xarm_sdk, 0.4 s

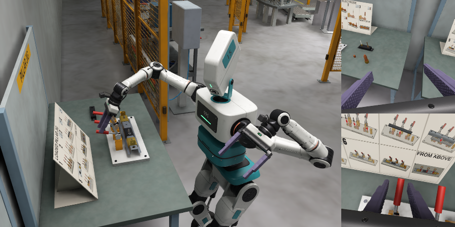R 631 -322 180, 49 -4 -87, -9 -100 0, 47. L 264 416 349, 80 5 -60, 20 -96 19, 128. Base. Camera 899 1220 1130, -36 -80 -49, -91 41 1
right.set_servo_cartesian([631.2, -321.9, 180.3, -179.8, -29.6, -5.3])
right.set_gripper_position(309)
left.set_servo_cartesian([264.1, 416.3, 349.4, 162.7, -51.3, 25.4])
left.set_gripper_position(850)
base.move(0.0, 0.0, 0.0)

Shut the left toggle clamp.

right.set_servo_cartesian([634.3, -324.8, 154.9, -180.2, -30.0, -7.1])
right.set_gripper_position(289)
base.move(0.1, 0.0, 0.0)
